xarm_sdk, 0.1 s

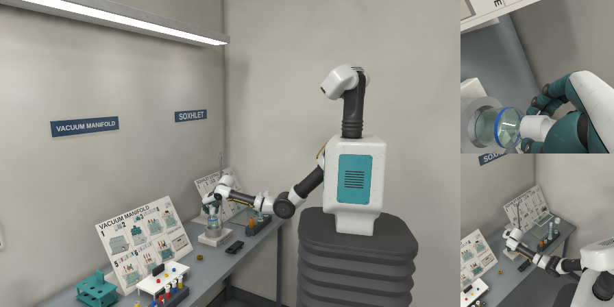R 623 -375 163, 0 -46 -89, 100 1 -1, 23, tips 14 26 124, 24 64 125, 6 63 125, -10 43 56, -22 42 51. Base. Camera 90 1046 766, 28 -94 -19, -96 -29 -1
arm.set_servo_cartesian([622.7, -375.4, 162.8, -179.7, 27.4, 90.6])
arm.set_gripper_position(199)
arm.move_thumb(14.5, 25.7, 123.9)
arm.move_index(23.6, 63.9, 125.1)
arm.move_middle(5.9, 62.5, 125.3)
arm.move_ring(-10.1, 43.1, 56.0)
arm.move_little(-21.8, 41.7, 51.1)
base.move(0.0, 0.0, 0.0)

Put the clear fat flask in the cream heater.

arm.set_servo_cartesian([620.9, -375.7, 143.4, -180.3, 26.9, 90.3])
arm.set_gripper_position(68)
arm.move_thumb(15.8, 46.9, 117.8)
arm.move_index(21.8, 52.3, 121.3)
arm.move_middle(5.5, 52.7, 121.5)
arm.move_ring(-10.4, 42.8, 55.2)
arm.move_little(-21.3, 41.7, 51.2)
